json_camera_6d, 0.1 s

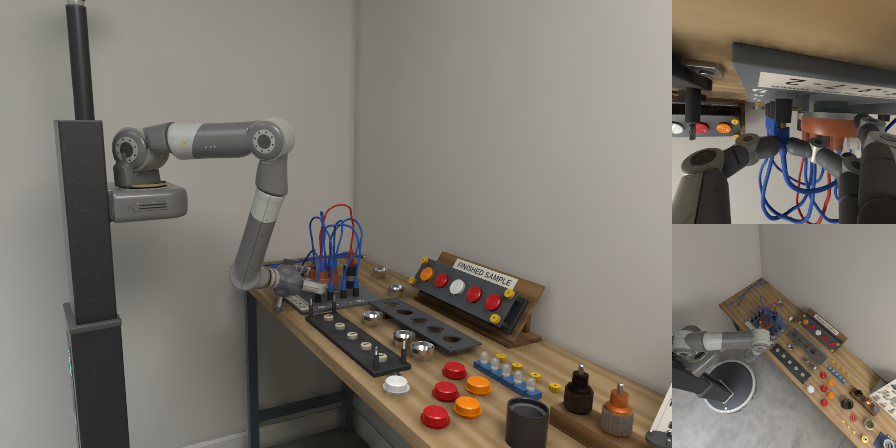R -56 193 1657, 73 18 66, -65 -15 75, 7, tips 0 -17 157, 30 99 175, 0 13 159, -30 95 176. Base. Camera 558, 1 -98 -18
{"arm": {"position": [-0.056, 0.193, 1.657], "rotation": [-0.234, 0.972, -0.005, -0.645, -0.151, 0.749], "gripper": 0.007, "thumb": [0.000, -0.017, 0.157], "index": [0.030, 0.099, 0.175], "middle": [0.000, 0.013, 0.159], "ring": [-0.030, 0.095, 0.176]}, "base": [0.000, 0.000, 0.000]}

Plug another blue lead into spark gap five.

{"arm": {"position": [-0.058, 0.200, 1.655], "rotation": [-0.241, 0.971, -0.006, -0.642, -0.154, 0.751], "gripper": 0.000, "thumb": [0.000, 0.000, 0.146], "index": [0.030, 0.098, 0.175], "middle": [0.000, -0.014, 0.141], "ring": [-0.030, 0.094, 0.176]}, "base": [0.000, 0.000, 0.000]}
